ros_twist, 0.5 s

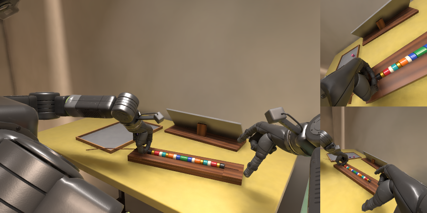R 548 -291 132, 1 57 -82, 82 47 34, 66, tips 15 -9 124, 15 102 125, 6 43 75, -10 40 67, -21 39 60. L 573 63 19, 0 0 -100, -96 -30 0, 0, tips 18 -38 107, 19 -51 109, 7 -44 67, -10 -41 60, -21 -40 54. Base. Camera -7 -450 407, 76 59 -27, 61 -79 0

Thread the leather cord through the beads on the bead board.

right_twist: {linear: {x: 0.044, y: 0.029, z: -0.030}, angular: {x: -0.28, y: 0.06, z: -0.17}}
right_gripper: {position: 0.032}
right_thumb: {thumb_x: 0.002, thumb_y: 0.036, thumb_z: -0.031}
right_index: {index_x: 0.002, index_y: -0.042, index_z: -0.036}
right_middle: {middle_x: 0.000, middle_y: 0.000, middle_z: 0.000}
right_ring: {ring_x: 0.000, ring_y: 0.000, ring_z: 0.000}
right_little: {little_x: 0.000, little_y: 0.000, little_z: 0.000}
left_twist: {linear: {x: 0.000, y: 0.000, z: 0.004}, angular: {x: 0.00, y: -0.01, z: -0.04}}
left_gripper: {position: 0.051}
left_thumb: {thumb_x: -0.006, thumb_y: 0.063, thumb_z: 0.009}
left_index: {index_x: -0.008, index_y: -0.076, index_z: 0.010}
left_middle: {middle_x: -0.001, middle_y: 0.000, middle_z: 0.013}
left_ring: {ring_x: 0.001, ring_y: 0.005, ring_z: 0.008}
left_little: {little_x: -0.001, little_y: 0.002, little_z: 0.009}
cmd_vel: {linear: {x: 0.000, y: 0.000}, angular: {z: 0.000}}
